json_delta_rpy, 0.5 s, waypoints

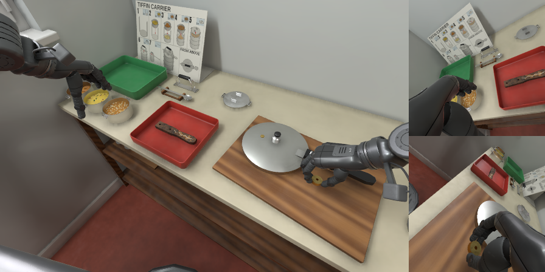R 441 -403 872, 0 0 -100, 35 94 0, 20, tips 15 29 124, 23 62 126, 7 64 126, -10 41 57, -21 41 52. L 466 192 1051, 0 0 -100, -100 0 0, 96, tips 15 12 123, 21 -106 124, 4 -106 125, -13 -107 122, -28 -104 102. Base. Camera 118 -206 1368, 64 20 -75, 23 -97 -7

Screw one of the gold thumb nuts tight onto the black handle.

{"right": {"position": {"x": 78.2, "y": 0.6, "z": 41.8}, "rotation": {"roll": 0.0, "pitch": 0.2, "yaw": 0.0}, "grip": 0.05, "thumb": {"thumb_x": 0.4, "thumb_y": 6.9, "thumb_z": -1.6}, "index": {"index_x": -0.2, "index_y": -3.3, "index_z": -1.5}, "middle": {"middle_x": -0.3, "middle_y": -3.5, "middle_z": -1.8}, "ring": {"ring_x": -0.6, "ring_y": 0.6, "ring_z": 1.5}, "little": {"little_x": 0.0, "little_y": 0.0, "little_z": 1.5}}, "left": {"position": {"x": 1.0, "y": 0.2, "z": -0.5}, "rotation": {"roll": -0.1, "pitch": 0.0, "yaw": 0.0}}, "base": {"forward": 0.0, "left": -0.1, "turn_left": 0.0}}
